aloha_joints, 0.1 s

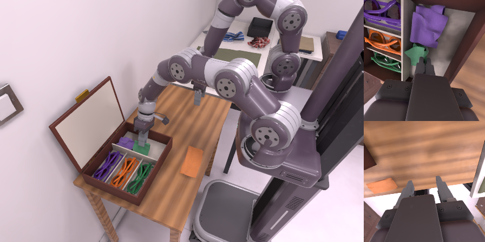R joints -9 13 40 110 0 16 9, 355 -141 154, 1 0 -100, 0 -100 0, 59. L joints -16 60 26 61 -29 43 40, 519 132 46, 0 34 -94, 1 -94 -34, 6. Torso joints 744. Base. Camera 160 667 813, 23 -67 -70, -93 -37 5
[-0.283, 1.047, 0.446, 1.070, -0.511, 0.743, 0.697, 0.07, -0.160, 0.233, 0.706, 1.915, 0.003, 0.279, 0.159, 0.63, 0.744, 0.000, 0.000, 0.000]

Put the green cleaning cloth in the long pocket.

[-0.295, 1.072, 0.440, 1.050, -0.506, 0.745, 0.703, 0.06, -0.160, 0.233, 0.706, 1.915, 0.003, 0.279, 0.159, 0.63, 0.744, 0.000, 0.000, 0.000]
